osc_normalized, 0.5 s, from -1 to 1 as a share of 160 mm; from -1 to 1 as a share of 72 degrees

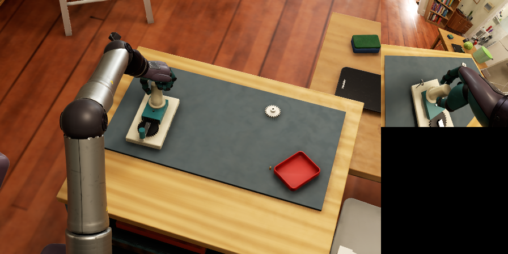R 682 94 125, -1 2 -100, 72 -69 -2, 35, tips 15 22 125, 24 71 126, 6 72 125, -10 40 66, -22 39 59. Base. Camera -435 -430 1555, 57 21 -80, 35 -94 0

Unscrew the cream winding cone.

[0.007, 0.005, 0.005, 0.003, 0.004, -0.658, 0.34, 0.000, 0.018, 0.000, 0.000, -0.025, 0.000, 0.000, -0.007, 0.006, 0.000, 0.000, 0.000, 0.000, 0.000, 0.000, 0.000, 0.000, 0.000]
